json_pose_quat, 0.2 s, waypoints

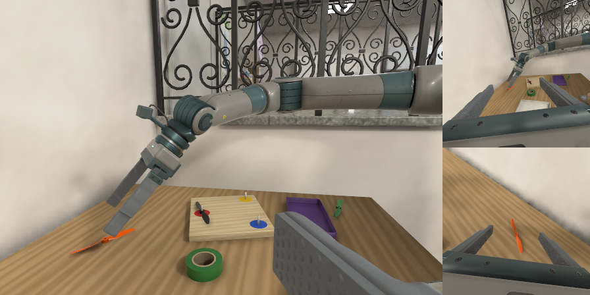R 865 -56 62, 60 33 -73, 47 -88 -1, 128. L 652 323 226, 29 -95 -7, -96 -29 -5, 128. Camera 606 381 277, 9 -98 -18, -100 -9 -1
{"right": {"position": [0.865, -0.056, 0.062], "rotation": [0.093, -0.903, -0.225, -0.353], "gripper": 0.128}, "left": {"position": [0.652, 0.323, 0.226], "rotation": [0.392, 0.578, -0.448, 0.558], "gripper": 0.128}}

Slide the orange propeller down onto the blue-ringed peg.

{"right": {"position": [0.866, -0.057, 0.062], "rotation": [0.092, -0.903, -0.225, -0.353]}, "left": {"position": [0.652, 0.322, 0.227]}}
